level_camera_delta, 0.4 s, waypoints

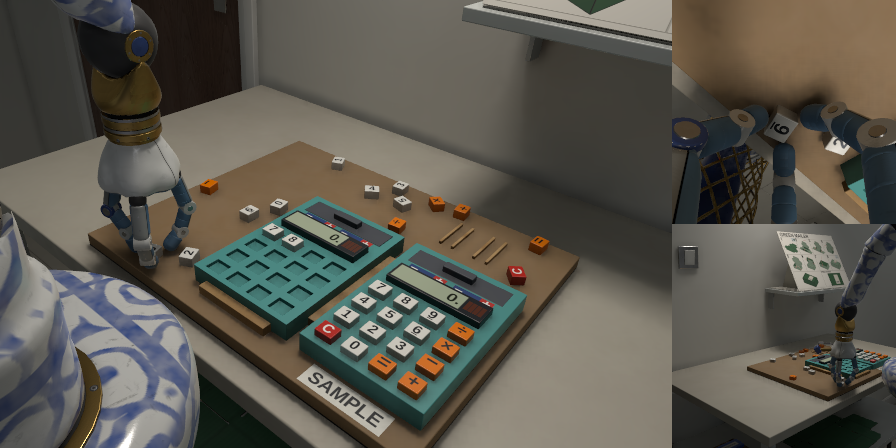R -207 414 567, 0 100 0, 94 0 -35, 28, tips 0 -22 147, 19 11 147, -19 11 147. Base. Camera 1252, 3 55 84, 100 -5 0

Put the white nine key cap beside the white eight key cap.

R501499501500500500479t500506499i494497498m506497499 B500500500
